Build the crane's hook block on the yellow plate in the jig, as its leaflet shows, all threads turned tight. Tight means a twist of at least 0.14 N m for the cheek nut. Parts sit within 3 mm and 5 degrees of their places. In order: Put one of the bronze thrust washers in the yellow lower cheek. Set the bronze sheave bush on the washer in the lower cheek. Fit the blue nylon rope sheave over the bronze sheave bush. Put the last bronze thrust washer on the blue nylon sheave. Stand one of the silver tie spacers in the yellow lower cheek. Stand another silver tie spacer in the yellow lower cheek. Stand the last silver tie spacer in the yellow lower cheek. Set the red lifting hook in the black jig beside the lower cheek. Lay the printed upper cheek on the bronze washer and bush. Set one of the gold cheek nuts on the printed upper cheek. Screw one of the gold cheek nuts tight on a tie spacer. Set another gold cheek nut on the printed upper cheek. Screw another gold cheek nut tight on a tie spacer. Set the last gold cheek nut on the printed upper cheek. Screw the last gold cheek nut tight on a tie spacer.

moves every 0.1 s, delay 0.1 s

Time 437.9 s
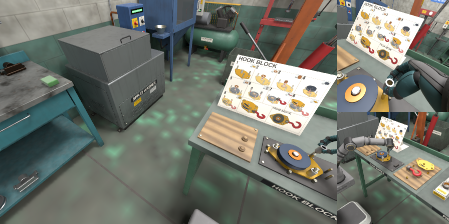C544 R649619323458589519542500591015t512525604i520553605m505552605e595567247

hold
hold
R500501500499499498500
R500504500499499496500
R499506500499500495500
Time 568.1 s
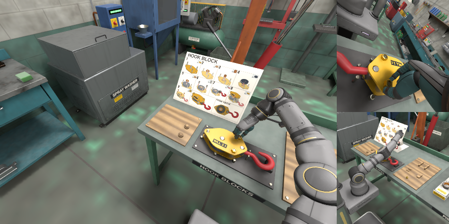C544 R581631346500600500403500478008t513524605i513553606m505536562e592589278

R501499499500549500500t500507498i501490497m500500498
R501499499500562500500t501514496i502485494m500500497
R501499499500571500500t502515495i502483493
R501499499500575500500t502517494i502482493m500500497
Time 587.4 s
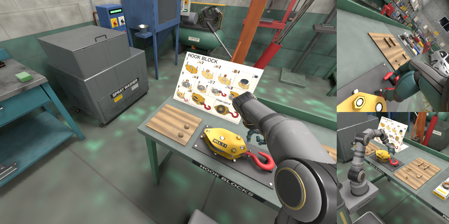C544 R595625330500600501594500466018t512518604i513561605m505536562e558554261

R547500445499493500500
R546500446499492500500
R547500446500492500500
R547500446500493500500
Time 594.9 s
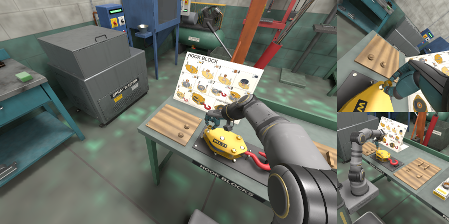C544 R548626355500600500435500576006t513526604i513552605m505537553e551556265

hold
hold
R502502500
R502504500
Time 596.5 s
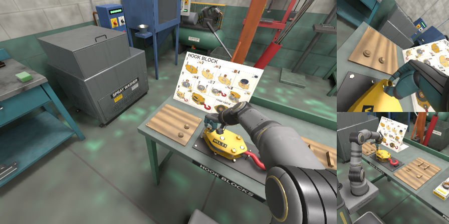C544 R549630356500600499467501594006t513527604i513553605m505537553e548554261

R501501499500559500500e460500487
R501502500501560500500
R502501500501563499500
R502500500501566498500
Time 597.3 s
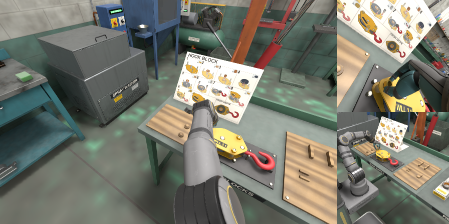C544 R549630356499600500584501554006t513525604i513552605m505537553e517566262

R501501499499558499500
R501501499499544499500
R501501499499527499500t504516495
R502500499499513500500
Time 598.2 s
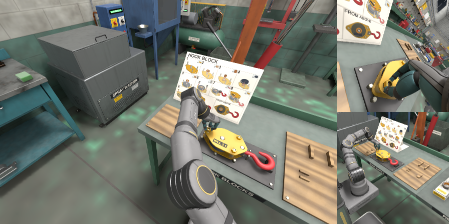C544 R549630356500600501599500488006t512525604i513552605m505537553e515583278

R500498500500492500500t500499500i500501500
R500497500500486500500t500498500i500501500e493493489
R501497500500477500500t500498500i500501500
R501496500500467500500t500498500i500502500
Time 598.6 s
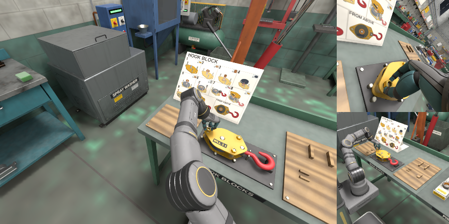C544 R549629356500600500600500498010t512523604i513554605m505537553e513580274

R501497499500453500500t500496500i500504500
R501498499500442500500
R501500499500435500500m500499504
R501501499500432500500m500499506
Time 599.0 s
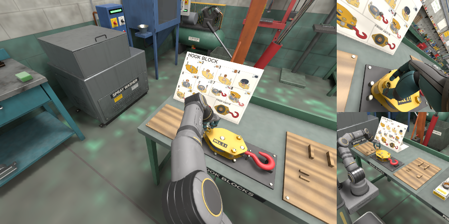C544 R549628356500600500588500548015t512520604i513558605m505537553e516567263

R500502500500431500500i500501500m500499506
R500501500501431501500m500500504
R500498500502433501500m500500504
R501494501502436500500m500500502
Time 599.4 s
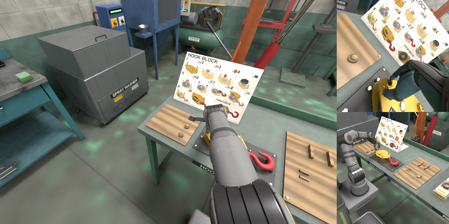C544 R548631355499600497529503596016t512519604i513559605m505536560e537554258

R502493501503436500500m500500502
R502495502502434501500m500501501
R501496502502432502500e525514532
R501497502501431503500e521522541
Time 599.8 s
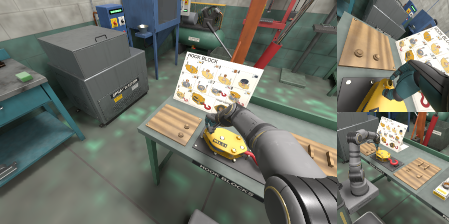C544 R549629355502600499459502591016t512519604i513559605m505536562e550555262

R500499501501430503500
R501502501500430502500
R502503500500437502500
R503504499500447501500
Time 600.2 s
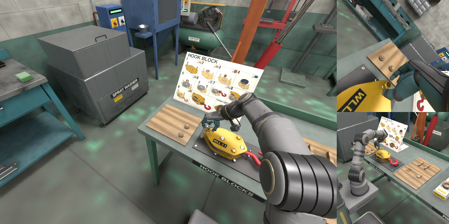C544 R548629356501600500406501535016t512519604i513559605m505537562e556565277

R502503498500464501500
hold
R501501499
hold
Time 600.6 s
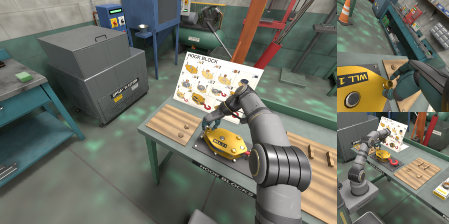C544 R548630355500600500400500496016t512519604i513559605m505537562e558573284

hold
hold
R500499500500501500500t501504500i500496500
R500499501500502500500t501505500i500495500
R500499501500505500500i500495500
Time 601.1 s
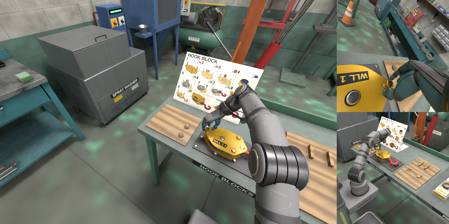C544 R548630356500600500400500496013t512521604i513557605m505537562e558573284

R501499500500509500500t500504500i500495500
R501499500500519500500t500504500i500495500
R501499499500530501500t499500500i500499500
R501499499500546500500t501505498i501494498e487467467
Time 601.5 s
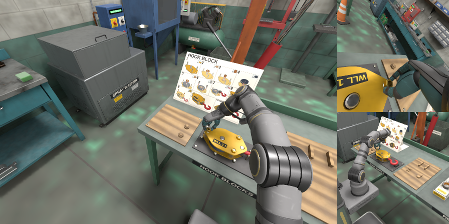C544 R548630356500600500400500509008t513524605i513553606m505537562e558569280

R501500499500558500500t502512496i502488495m500500497
R501499499500566500500t503516495i503484494
R501499498500569500500
R501499498500567500500t503516495i502486495m500500497
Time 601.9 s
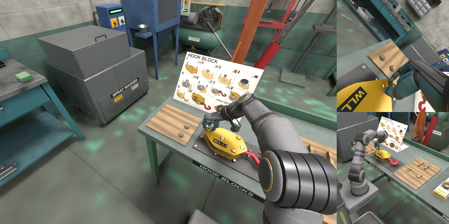C544 R548631356500600500425500567006t512525604i514552605m505537560e552557267

R501500498500565500500
R500500498500562500500m500500497
R500500499501560500500e460498485
R499500499501560500500t503513496m500500498
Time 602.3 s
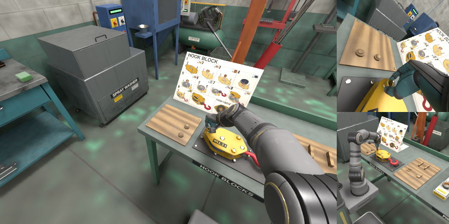C544 R549631355500600498489502599005t512527604i513553605m505537557e544553258

R500500500500563499500
R500499500500567498500m500500498
R500498500500570497500
R499498500501571497500
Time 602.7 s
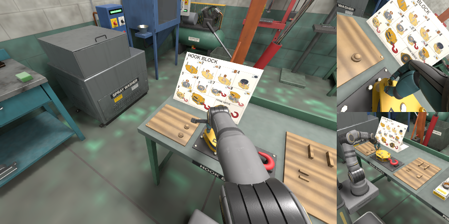C544 R549631356497600499556503582006t513527604i513553605m505537555e522561260

R499498500500571497500m500501498
R499499500500567498500
R499499500499558499500
R499500500499544499500
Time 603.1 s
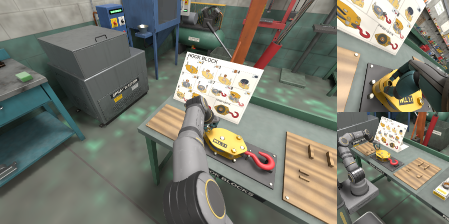C544 R549630355499600501598501519007t512526604i513552605m505538553e513578272

R499500500499527499500
hold
hold
R500499500
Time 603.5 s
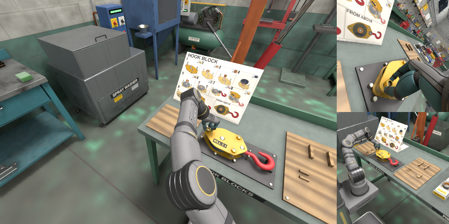C544 R548631355500600501599500488007t512526604i513552605m505538552e514583278

hold
Rt504512496i502487496
R500499500499499500500t502505499i501494499
R500498500500498500500t500499500i500501500
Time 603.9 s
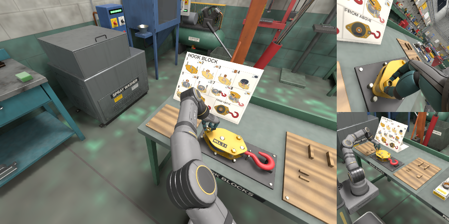C544 R548631355500600500599500488007t513526604i513553605m505538552e514583278

R501497500500493500500e496498495
R501496500500487500500t500498500i500501500
R501496500500478500500t500498500i500501500
R501497499500468500500t500496500i500504500
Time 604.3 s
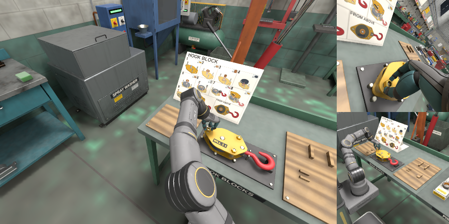C544 R548629356500600500600500500010t512524604i513555606m505538552e513581275

R501497499500455500500
R501498499500443500500t500497500m500499502
R501500500500434500500m500499505
R501501500500430500500m500498506
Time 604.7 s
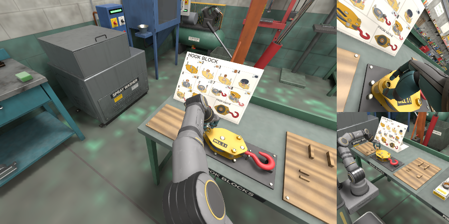C544 R549629356499600500589501546015t512521604i513558606m505537553e513572266

R501502500500430500500m500499506
R501500500501432500500m500500505
R500498500502435501500t501499500m500501503
R501495501502438501500m500500502
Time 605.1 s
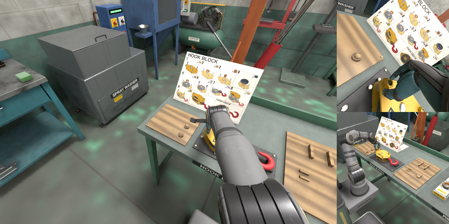C544 R548631355500600498522502597015t512520604i513559606m505536561e537554258

R502494501502438501500m500500501
R502494501502435501500
R501496502502431502500e526513530
R500497502502429503500
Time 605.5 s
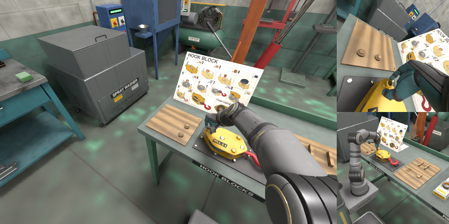C544 R549629355502600498453502588016t513519604i513559606m505536562e550555262

R500499503501428503500
R501500502501428502500
R502502501500431502500
R503504500500441502500
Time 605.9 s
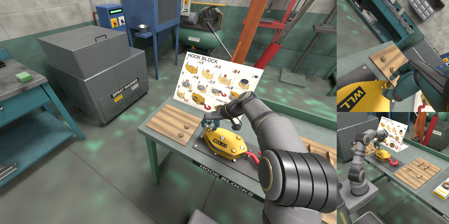C544 R548629356501600500404501528016t513519604i513559606m505536562e556565277

R503504499500454501500
R502503499500472501500
hold
hold
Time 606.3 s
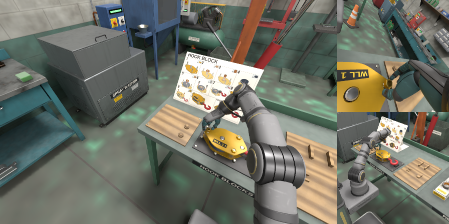C544 R548631356500600500401500487016t513519604i513559606m505536562e559576286

hold
R501500499
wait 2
R501499500500501500500t500501500i500498500
R500499500500502500500t500504500i500494500
R500499500500505500500
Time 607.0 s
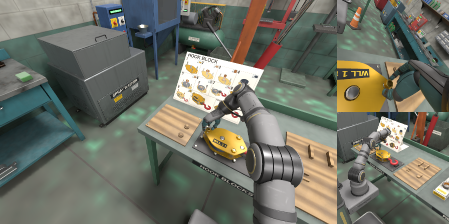C544 R548631356500600500401500487015t513520604i513558606m505536562e559576286

R500499499500509500500t500504500i500494500
R501499499500519500500t500504500i500494500
R501499499500531500500i500499499e491472478
R501499499500547500500t500501500i501495499
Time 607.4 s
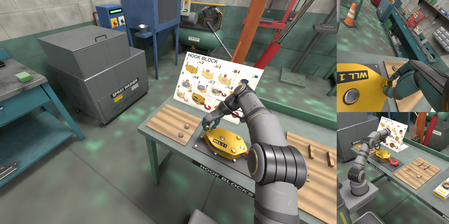C544 R548631356500600500400500500008t513524604i513553606m505536562e558571282

R501499499500560500500t501507498i502489497m500500499
R501499499500568500500t502513496i503484495m500500497
R502499498500571500500t502516495i502484494
R502499498500570500500t503517495i502483494m500500497
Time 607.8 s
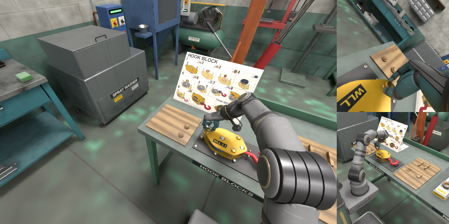C544 R548631356500600500421500561007t512524604i514551606m506536560e553558268

R501500497500569500500i502483493m500500497
R501500498500565500500
R500500498500562500500t504515495m500500497e462497482
R500501499500561500500
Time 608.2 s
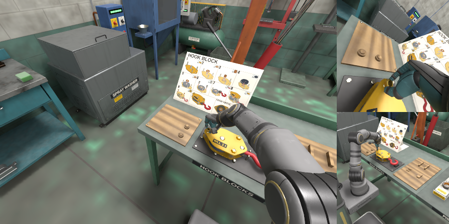C544 R549631355500600499485501599005t512526604i514553606m506536557e544553258

R500501499500564499500
R500499500500568498500t503513496m500500498
R499498500501571497500e421546516
R499498500501573497500
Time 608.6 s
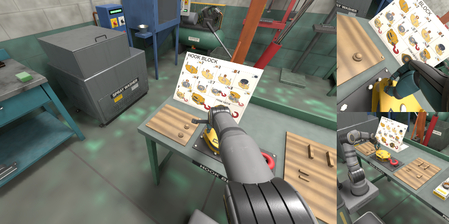C544 R549631356497600498554503584006t513526604i514552606m506537554e523561260

R498498500500573497500m500501499
R498499500500569498500
R498499500499560498500
R499500500499545499500
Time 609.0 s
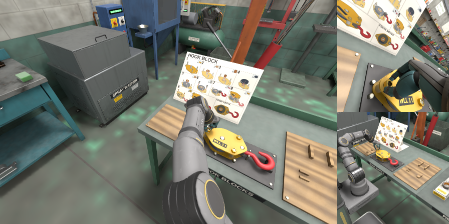C544 R549631356499600501598501520007t512525604i514551606m506537553e512578272

R499500499499527499500t504515495
hold
R499499500
R499499500499501500500
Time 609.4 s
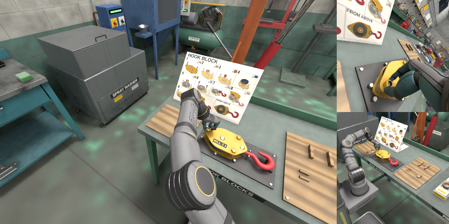C544 R549631355500600501599500489006t513525604i514552606m506537553e514583277

hold
hold
R500498500499499500500t503513496i502484495
R500497500500497500500t501505498i500493498
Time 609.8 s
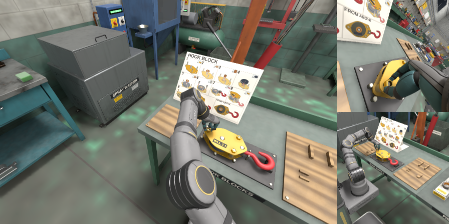C544 R549631355500600500599500488006t513526604i514552606m506537553e514583278

R500496500500492500500t500499500i500500499
R500496500500486500500t500499500i500501500
R500496500500476500500t500498500i500501500
R500497500500465500500t500498500i500502500
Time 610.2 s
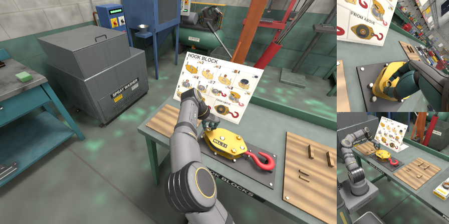C544 R549630356499600501600501501010t513524604i513554606m506537553e513580274

R501498500500452500500t500496500i500504499
R501499499500440500500i500506499m500499504e511457460
R501500499500433500500i500504499m500500505
R501501499500430500500i500502500m500500505
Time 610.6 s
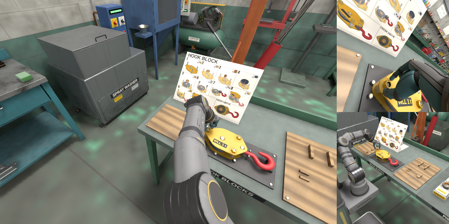C544 R549629356499600499582501558015t512520604i513559605m506537556e516567263

R501501500501431500500m500500505
R501500500501433500500m500500504
R500497500502436500500
R501495500502438500500m500500502
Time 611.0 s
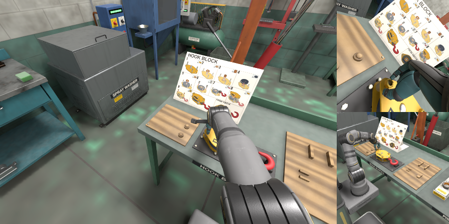C544 R548631355499600498519502598016t512520604i513560605m506537561e537554258

R502494501502438500500
R502495502502435501500
R501496503502431502500
R501497503502429503500e523523542
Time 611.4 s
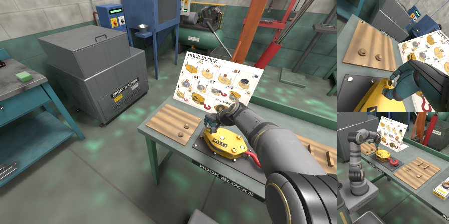C544 R549630355502600499451502587016t512520604i513560605m506537562e550555262

R501499502501428503500
R501501501500428503500
R501503500500432502500
R502504499500442502500
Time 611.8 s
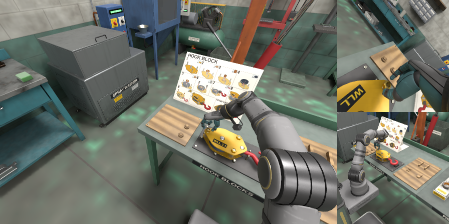C544 R548630356501600500403501525016t512520604i513560605m506537562e556566278

R502504499500458501500
R502503499500475501500
hold
hold
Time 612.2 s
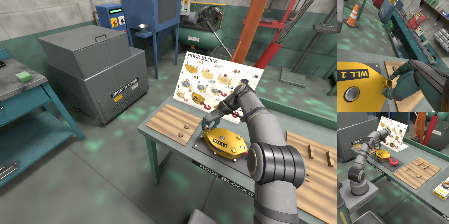C544 R548631356500600500401500487016t512520604i513560605m506537562e559576286

hold
hold
R500499500500502500500t500501500i499499500
R500499500500503500500t500504500i499496500
R500499500500505500500i500496500
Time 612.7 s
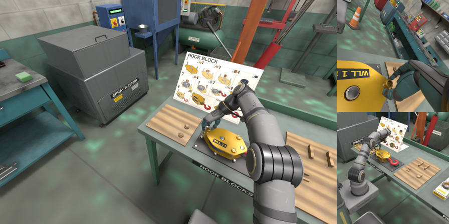C544 R548631356499600500401499488014t512521604i512559605m506537562e559576286

R501499499500508500500t500504500i500495500
R501500499500519500500t500503500i500495500
R501499499500532500500t500503500i500495500
R500499499500548500500t500498500i500495500e487463466
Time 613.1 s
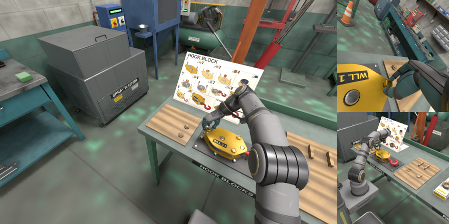C544 R548631356500600500400500506008t512524604i513554606m506537562e558571282

R500499499500560500500t501503499i501496499
R501499499499568500500t502510497i502491497m500500498
R502499498499571500500t503518495i503487495m500500497
R502499498500570500500i502487495
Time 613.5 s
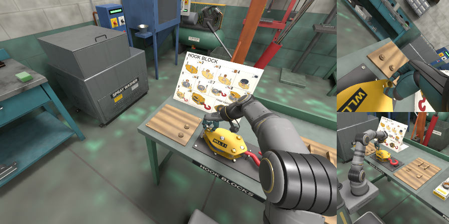C544 R548631356500600499428501569007t512525604i514552605m506537561e552558268

R501500498500568499500t503517495i501486495m500500497
R500500498500564500500t504515495i502485494m500500497
R500500499501561500500e462496483
R500501500501561500500t503513496i503483494m500500497
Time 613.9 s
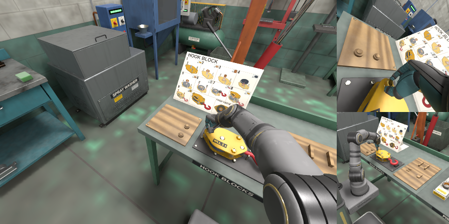C544 R549631355499600498494501600005t512527604i514554605m506537557e544553258

R499500500500564499500
R499499501500568498500
R500498501500571497500m500500498
R500497501501573497500
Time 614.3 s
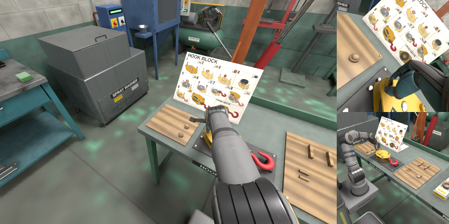C544 R549631356498600499562503578006t512526604i514553605m506537555e523561260

R499498500500573497500
R499499500500569498500t503515495i502485495m500501498
R499499500499560498500
R499500499499545498500
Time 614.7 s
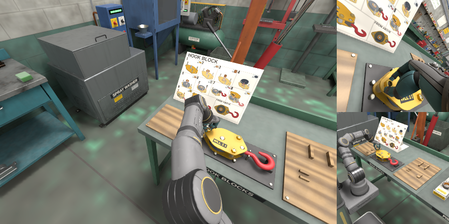C544 R549631356499600501599501512007t512526604i514552605m506538553e513578272

R499500499499527499500
R499500499499513499500
R500499500
R500499500
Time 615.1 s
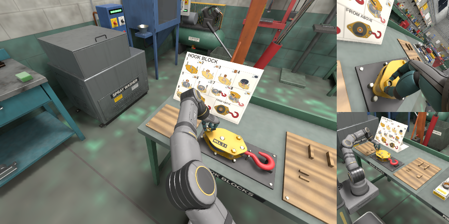C544 R548631355500600500599500488006t512526604i514553606m506538552e514583277

hold
Rt503512496i501486495
R500499500500499500500t501505499i500494499
R500498500500498500500t500499500i501500500
